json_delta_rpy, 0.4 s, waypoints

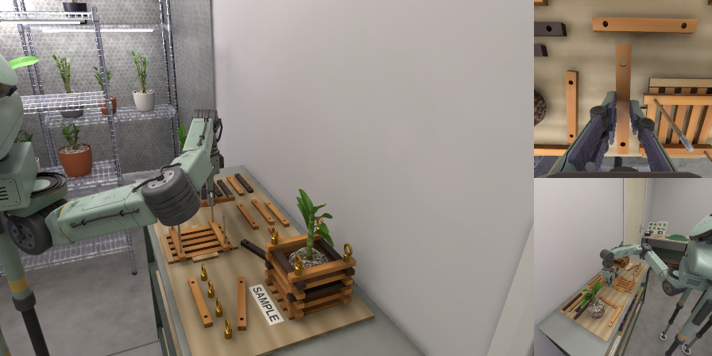R 656 115 908, 0 0 -100, 1 -100 0, 17. Base. Camera 396 -921 1454, 37 84 -41, 92 -39 2

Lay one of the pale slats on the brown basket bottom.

{"arm": {"position": {"x": -43.0, "y": -36.9, "z": 81.1}, "rotation": {"roll": -0.2, "pitch": 0.2, "yaw": 0.0}, "grip": 0.08}}
